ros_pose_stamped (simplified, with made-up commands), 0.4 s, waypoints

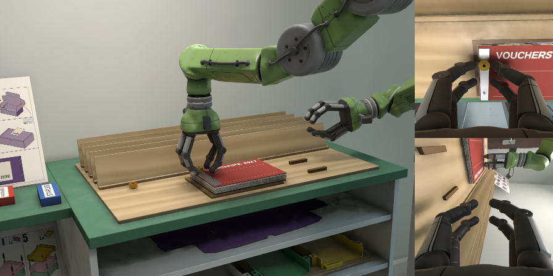R 445 -37 930, 26 94 -21, 1 22 98, 19, tips 18 -17 147, 18 17 147, -18 17 147, -18 -18 147. L 416 319 875, 0 0 -100, -4 -100 0, 27, tips 19 21 147, 18 -22 147, -18 -20 146, -18 21 147. Base. Camera -649 799 1257, 88 -41 -25, -43 -90 -3
right_pose: {position: {x: 0.4454, y: -0.0373, z: 0.9304}, orientation: {x: 0.087, y: 0.774, z: 0.620, w: 0.101}}
right_gripper: {position: 0.0187}
right_thumb: {thumb_x: 0.0181, thumb_y: -0.0173, thumb_z: 0.1468}
right_index: {index_x: 0.0184, index_y: 0.0175, index_z: 0.1466}
right_middle: {middle_x: -0.0184, middle_y: 0.0174, middle_z: 0.1469}
right_ring: {ring_x: -0.0184, ring_y: -0.0176, ring_z: 0.1470}
left_pose: {position: {x: 0.4158, y: 0.3192, z: 0.8755}, orientation: {x: -1.000, y: 0.018, z: 0.001, w: 0.001}}
left_gripper: {position: 0.0271}
left_thumb: {thumb_x: 0.0186, thumb_y: 0.0213, thumb_z: 0.1468}
left_index: {index_x: 0.0184, index_y: -0.0218, index_z: 0.1465}
left_middle: {middle_x: -0.0184, middle_y: -0.0204, middle_z: 0.1461}
left_ring: {ring_x: -0.0184, ring_y: 0.0205, ring_z: 0.1468}
base: {forward: 0.0000, left: 0.0000, turn_left: 0.000}

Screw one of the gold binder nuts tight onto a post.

right_pose: {position: {x: 0.4448, y: -0.0371, z: 0.9306}, orientation: {x: 0.086, y: 0.773, z: 0.620, w: 0.101}}
right_gripper: {position: 0.0190}
right_thumb: {thumb_x: 0.0181, thumb_y: -0.0171, thumb_z: 0.1463}
right_index: {index_x: 0.0184, index_y: 0.0177, index_z: 0.1466}
right_middle: {middle_x: -0.0184, middle_y: 0.0173, middle_z: 0.1469}
right_ring: {ring_x: -0.0184, ring_y: -0.0173, ring_z: 0.1469}
left_pose: {position: {x: 0.4178, y: 0.3071, z: 0.8748}, orientation: {x: -0.935, y: -0.354, z: 0.000, w: 0.004}}
left_gripper: {position: 0.0207}
left_thumb: {thumb_x: 0.0188, thumb_y: 0.0163, thumb_z: 0.1469}
left_index: {index_x: 0.0184, index_y: -0.0174, index_z: 0.1465}
left_middle: {middle_x: -0.0184, middle_y: -0.0174, middle_z: 0.1471}
left_ring: {ring_x: -0.0184, ring_y: 0.0157, ring_z: 0.1470}
